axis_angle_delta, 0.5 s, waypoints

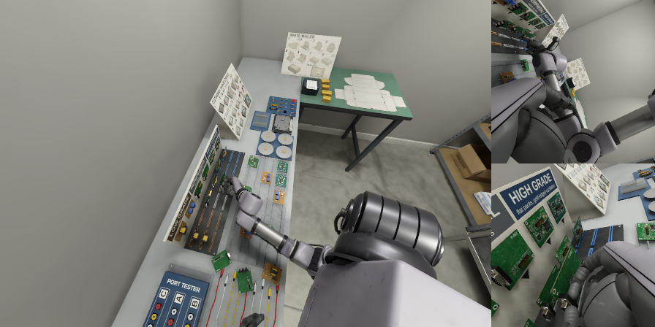R 482 -284 58, 73 35 -59, 36 -93 -11, 2, tips 16 33 109, 22 55 110, 5 45 64, -12 43 57, -28 40 52. L 65 53 235, -60 -77 22, -75 64 19, 96, tips 15 12 123, 26 -105 124, 5 -106 125, -16 -106 122, -40 -102 103. Base. Head -57 57. Camera 198 -59 805, 29 -46 -84, -84 -54 0

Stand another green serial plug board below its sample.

right position: 0.8 0.4 -3.0; rotation: 0.84 0.54 0.00 0.5; gripper: 0.0; thumb: 0.1 0.4 -0.2; index: 0.0 -0.5 -0.3; middle: 0.0 0.0 0.1; ring: 0.0 -0.1 0.0; little: 0.0 0.0 0.0
left position: 0.0 0.0 0.0; thumb: 0.0 0.0 0.0
base: 0.0 0.0 0.0
